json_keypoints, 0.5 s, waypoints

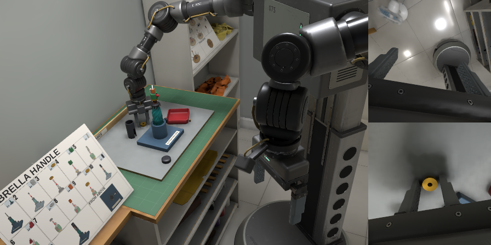R 515 -483 24, 0 0 -100, -100 7 0, 36. L 453 442 382, 0 0 -100, 0 -100 0, 110. Base. Camera 757 845 902, -26 -79 -56, -92 37 -10
{"right": {"points": [514.7, -483.2, 144.0, 542.6, -485.5, 24.1, 487.1, -481.5, 24.0]}, "left": {"points": [453.4, 441.7, 501.8, 453.4, 376.6, 381.8, 453.3, 506.6, 381.7]}, "base": [0.0, 0.0, 0.000]}

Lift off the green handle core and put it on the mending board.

{"right": {"points": [506.6, -453.1, 325.6, 537.6, -455.5, 205.6, 475.9, -451.1, 205.5]}, "left": {"points": [453.4, 441.5, 501.9, 453.4, 376.4, 381.9, 453.3, 506.4, 381.9]}}
